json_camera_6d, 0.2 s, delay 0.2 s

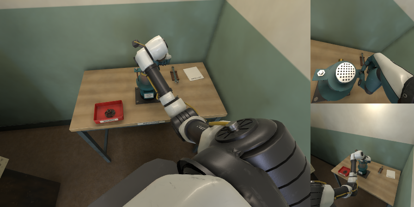R 12 -191 774, -10 55 83, 37 -76 54, 2, tips 16 34 106, 18 57 108, 6 44 68, -10 41 61, -22 40 55. Base. Head -36 54. Camera 732, 0 -59 -81
{"arm": {"position": [0.012, -0.191, 0.774], "rotation": [-0.925, -0.359, 0.125, 0.366, -0.755, 0.543], "gripper": 0.002, "thumb": [0.016, 0.034, 0.106], "index": [0.018, 0.057, 0.108], "middle": [0.006, 0.044, 0.068], "ring": [-0.010, 0.041, 0.061], "little": [-0.022, 0.040, 0.055]}, "base": [0.000, 0.000, 0.000], "head": [-0.630, 0.934]}

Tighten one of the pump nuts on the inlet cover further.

{"arm": {"position": [0.011, -0.190, 0.775], "rotation": [-0.878, -0.441, 0.188, 0.470, -0.716, 0.516], "gripper": 0.000, "thumb": [0.021, 0.049, 0.098], "index": [0.021, 0.043, 0.100], "middle": [0.006, 0.044, 0.067], "ring": [-0.010, 0.042, 0.060], "little": [-0.022, 0.040, 0.054]}, "base": [0.000, 0.000, -0.001], "head": [-0.630, 0.934]}
